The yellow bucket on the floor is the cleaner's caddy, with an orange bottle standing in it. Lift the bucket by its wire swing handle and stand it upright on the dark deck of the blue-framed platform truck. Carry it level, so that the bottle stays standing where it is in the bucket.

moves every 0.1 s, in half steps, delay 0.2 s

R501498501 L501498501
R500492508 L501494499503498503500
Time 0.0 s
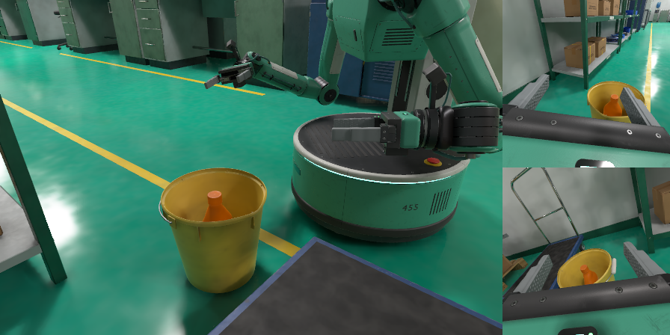C527 R473563522459506409412524541110e572595611 L533558399403507524525520595110e645580452

R499480518 L500486494508494508500
R497464534 L499480490514492511500
R497448551 L499476487517490514500
R499446549 L499472484521488516500
R500460537 L497468483524486518500
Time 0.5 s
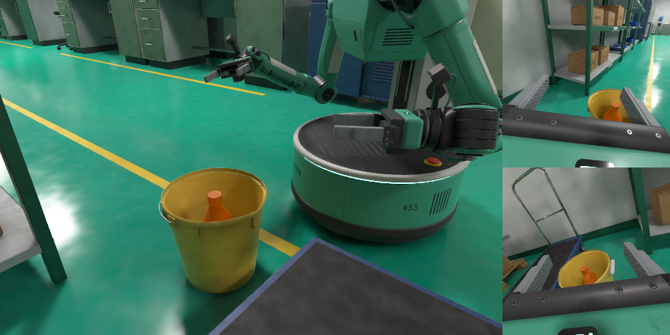C527 R473557528459506409412524541110e571594614 L533555397402500520520514597110e643581455

R499478521 L497466480527484521500
L497466480530484521500
L499466482528484520500
R501498501 L499466482528486520500
L499468479530486518500
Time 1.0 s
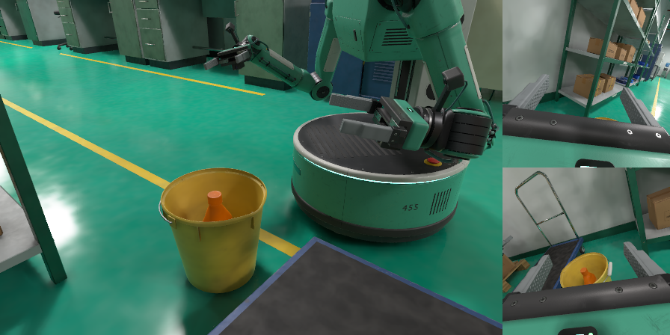C527 R473550534459506409412524541110e568592620 L532547393402481505506493600110e637586462

L497470480530486518500
L497468483530486518500
L496470482531486520500
L494472483530488518500
L492472486530488518500
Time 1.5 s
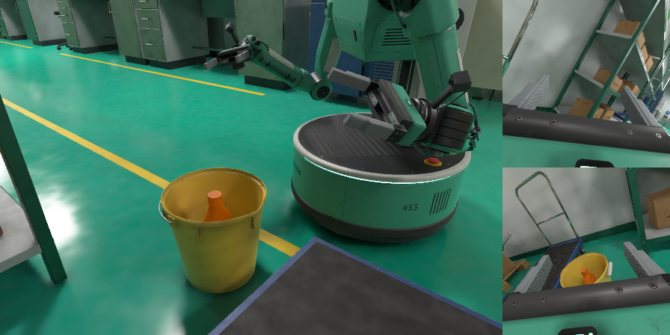C527 R473550535459506409412524541110e568592620 L530538387408465482496463593110e631589468

L484474487531488517500
L477478492531490514500
L462488507524494507500
L439500527513496499500e554470421
L425516544499498490500e569450380
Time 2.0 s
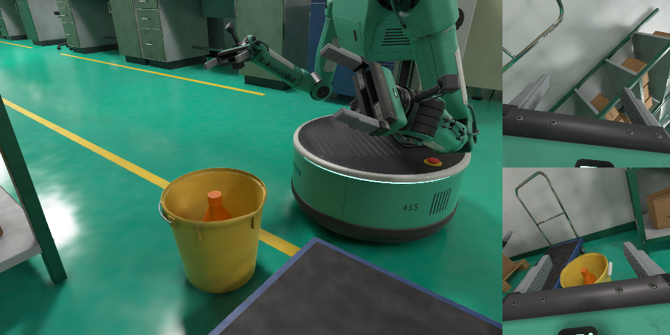C527 R473550535459506409412524541110e568592620 L525532383416461462494437578110e630589467

L422528558483500483500e559436356
L425536561475498475500e532436354
L429534559472498475500e500444364
L431534558472498475500e476454380
L432534557472498475500e455466395
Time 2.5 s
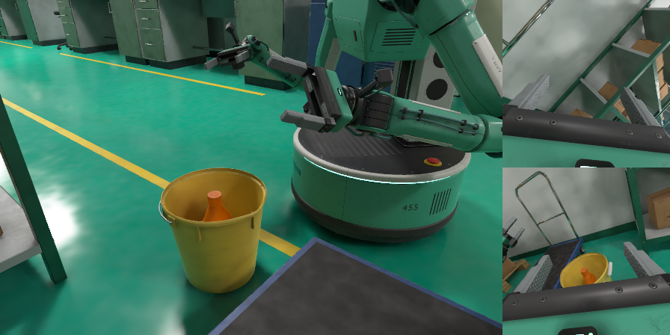C527 R473550535459506409412524541110e568592620 L505539397412469463484448584110e643577436

L432534559473496473500
L432534559473494473500
L432534562472494475500
L431536564475494475500
L429538565476492473500
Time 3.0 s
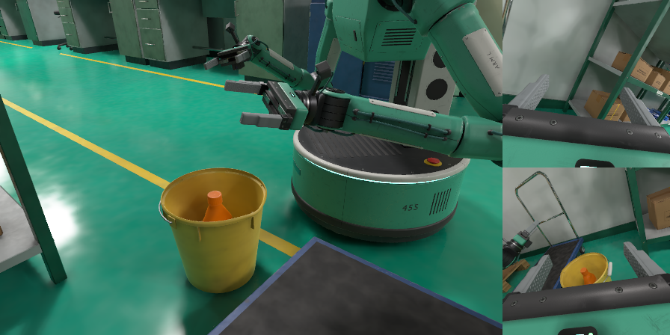C527 R473550535459506409412524541110e568592620 L486549414408481466471477593110e628569410

L429540568477490472497
L434544569482488470500
L436546569483486469500
L441548568484486467500
L448550567490486467500
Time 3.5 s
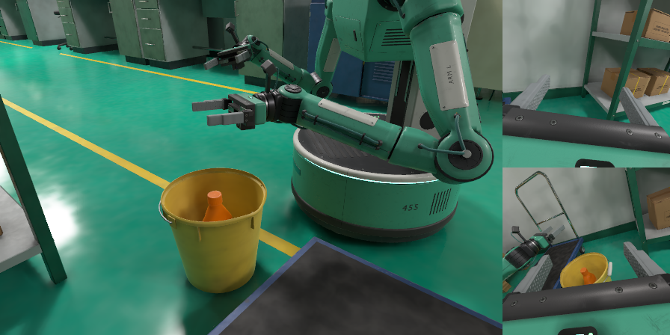C527 R473550534459506409412524541110e568592620 L469559430408496460460504592107e600578410

L455552565493486467500
L462554564494484466500
L469556559497482466500
L475554554499484467500e436514581
L483538540500488475500e459510566
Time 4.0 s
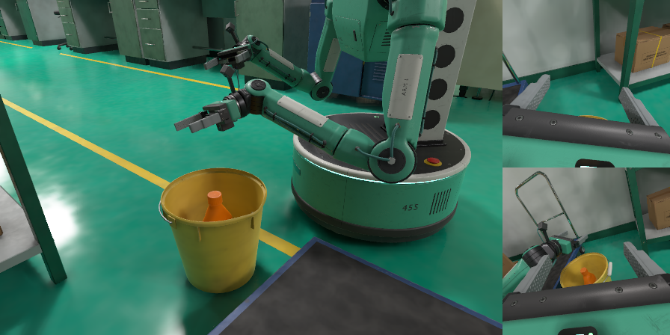C527 R473550535459506409412524541110e568592620 L454576450419521445452529582107e576589431

L496516518e492512554
L501502504e514514545
L500506503500498497497e514514557
L494528523500492483500e492510579
L490548541500484472500e465500586
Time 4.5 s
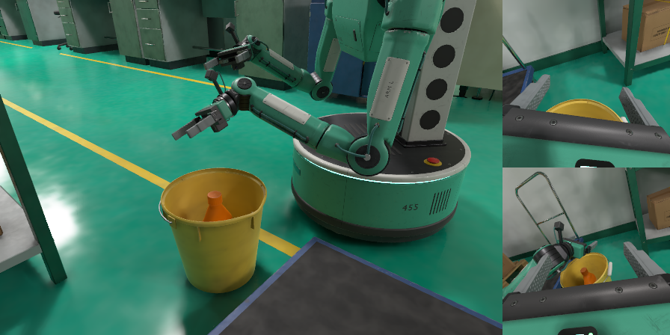C527 R473550535459506409412524541110e568592620 L451582457427532439451537579107e569593449

L490554550501482467500e451492578
L494554548501482467500
L497554548501482467500
L499554547503482466500
L500554545503484466500e452476557
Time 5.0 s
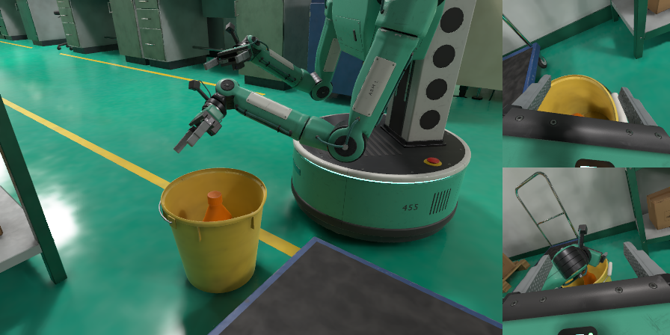C527 R473550535460506409412524541110e568592620 L449596469448549430451550571104e561593470

L503554545503484466500e443472534
L504552544503482466500e439468527
L504550544501484467500e438464526
L504546541501486470500e441462523
L506540534501486473500e443462520
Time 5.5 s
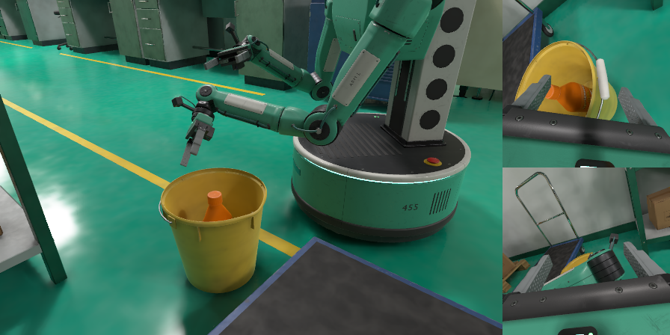C527 R473550535459506409412524541110e568592620 L449611481478561424459565564104e547586483

L506530528503488477500e453468518
L503520520504492484500e469474517
L501510510
L501502504501500499500
hold
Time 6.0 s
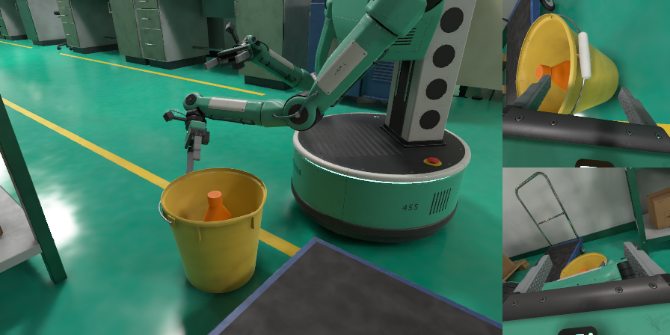C527 R473550535459506409412524541110e568592620 L450620489499564423466572561104e534577489

hold
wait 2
R501496499 L500496497
hold
hold
R501498499 L503502489
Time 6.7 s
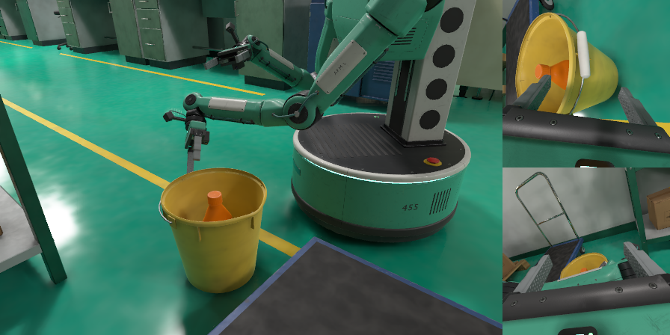C527 R473550535459506409412524541110e568592620 L450620489499564423467572561104e533576489

L506508475
L508514458e521518484
L511516446e527522482
L511514446499502501500
L510510453
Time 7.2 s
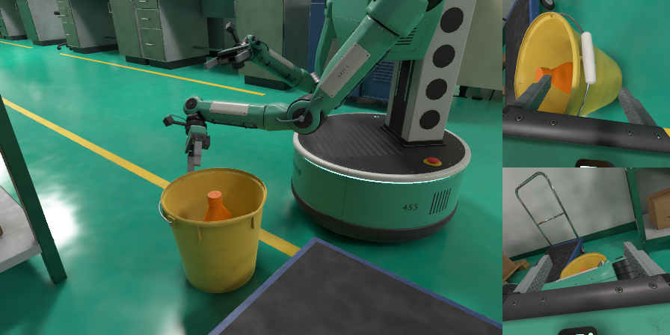C527 R473550535460506409412524541110e568592620 L452623482499565424467572561104e536579487

L508506460e517512486
L506502466e516510499
L506494480501500504500e517510500
L504482490503500508500
L506472494504498513500
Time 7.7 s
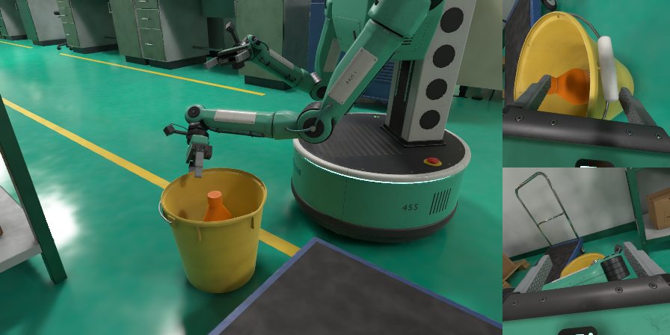C527 R473550535460506409412524541110e568592620 L454625471498564423467572561104e542583482

L507466496506496514500
L507462496506496514500
L507462496504498516500
L507460496506498517500
L510456496507496518500e520510492
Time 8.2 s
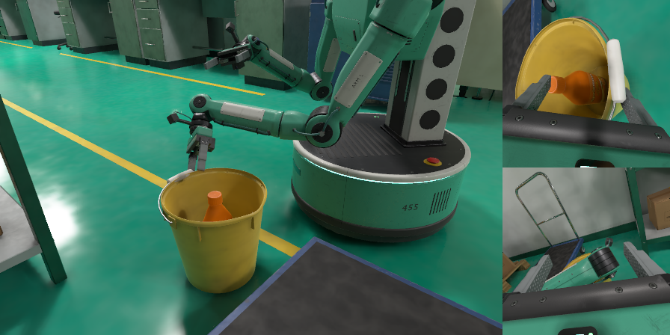C527 R473550535460506409412524541110e568592620 L455617470491568427457564564104e547586481

L511450494509496523500e523510489
L516444490509496525485e530512490
L524446487510494530500e541516501
L530450482510494533468e554518520
L530460470511494534500e558518513
